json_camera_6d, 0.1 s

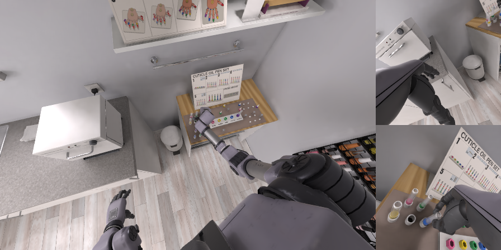R 108 -65 975, 0 40 92, 5 -92 40, 3, tips 13 33 124, 21 58 125, 5 44 69, -11 40 61, -27 38 56. L -290 395 625, 0 40 92, 41 84 -36, 96, tips 15 12 123, 26 -105 124, 5 -106 125, -16 -106 122, -40 -102 103. Base. Camera 960, 0 -40 -92
{"right": {"position": [0.108, -0.065, 0.975], "rotation": [-0.999, -0.049, 0.018, 0.053, -0.917, 0.396], "gripper": 0.003, "thumb": [0.013, 0.033, 0.124], "index": [0.021, 0.058, 0.125], "middle": [0.005, 0.044, 0.069], "ring": [-0.011, 0.040, 0.061], "little": [-0.027, 0.038, 0.056]}, "left": {"position": [-0.290, 0.395, 0.625], "rotation": [0.913, -0.374, 0.161, 0.407, 0.838, -0.364], "gripper": 0.096, "thumb": [0.015, 0.012, 0.123], "index": [0.026, -0.105, 0.124], "middle": [0.005, -0.106, 0.125], "ring": [-0.016, -0.106, 0.122], "little": [-0.040, -0.102, 0.103]}, "base": [0.000, 0.000, 0.000]}

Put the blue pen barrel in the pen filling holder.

{"right": {"position": [0.122, -0.077, 0.953], "rotation": [-0.999, -0.049, 0.019, 0.053, -0.916, 0.397], "gripper": 0.000, "thumb": [0.018, 0.050, 0.118], "index": [0.020, 0.041, 0.119], "middle": [0.005, 0.044, 0.066], "ring": [-0.011, 0.040, 0.058], "little": [-0.027, 0.038, 0.054]}, "left": {"position": [-0.290, 0.395, 0.625], "rotation": [0.913, -0.374, 0.161, 0.407, 0.838, -0.364], "gripper": 0.096, "thumb": [0.015, 0.012, 0.123], "index": [0.026, -0.105, 0.124], "middle": [0.005, -0.106, 0.125], "ring": [-0.016, -0.106, 0.122], "little": [-0.040, -0.102, 0.103]}, "base": [0.000, 0.000, 0.000]}
